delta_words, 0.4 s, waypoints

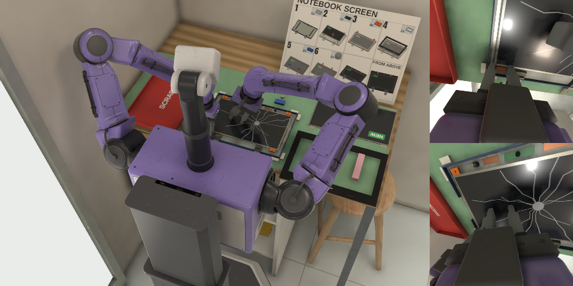R 9 1192 1064, -31 94 13, 87 34 -37, 30. L -99 1198 1020, 0 100 0, 92 0 -39, 27. Base. Camera 1228, -5 78 62, 100 6 0

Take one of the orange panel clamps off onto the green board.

R down 9 away 1 tipaway 0 open 1 L left 1 down 1 away 2 tipaway 0 close 27 B500500500
